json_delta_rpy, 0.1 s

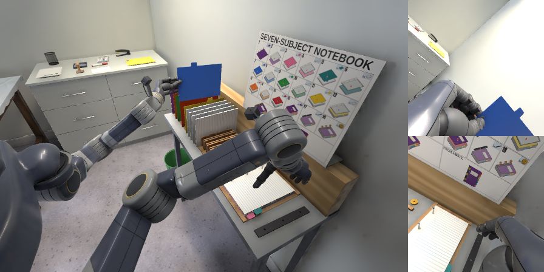R 612 -82 180, -9 20 -97, 99 -3 -10, 96, tips 15 -12 123, 21 106 124, 4 106 125, -13 107 122, -28 104 102. L 569 467 265, 99 12 1, 12 -99 -10, 0, tips 16 -43 123, 21 -54 125, 4 -51 124, -12 -49 121, -27 -50 109. Base. Camera 277 -320 594, 37 71 -60, 88 -47 -1

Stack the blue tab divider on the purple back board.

{"left": {"position": {"x": -0.8, "y": -16.1, "z": 3.4}, "rotation": {"roll": 4.6, "pitch": -0.3, "yaw": 0.0}}}
